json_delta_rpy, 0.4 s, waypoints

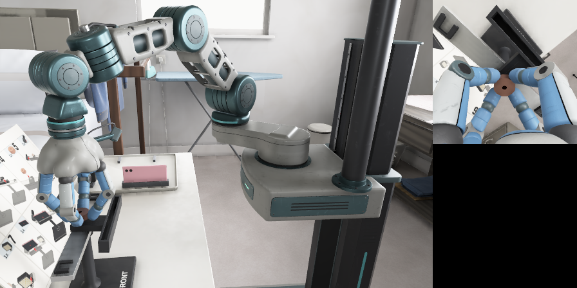R 532 263 193, 0 0 -100, -6 100 0, 24, tips 0 -23 155, 22 0 156, 0 20 155, -21 0 156. Base. Camera 324 803 533, -9 -93 -35, -100 9 2

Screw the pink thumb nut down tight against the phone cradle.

{"arm": {"position": {"x": -1.2, "y": -0.2, "z": 0.8}, "rotation": {"roll": -0.2, "pitch": 0.3, "yaw": -25.8}, "grip": 0.06, "thumb": {"thumb_x": 0.0, "thumb_y": 12.3, "thumb_z": -5.9}, "index": {"index_x": -24.1, "index_y": 0.0, "index_z": -14.1}, "middle": {"middle_x": 0.0, "middle_y": -19.6, "middle_z": -10.7}, "ring": {"ring_x": 24.4, "ring_y": 0.0, "ring_z": -14.3}}}
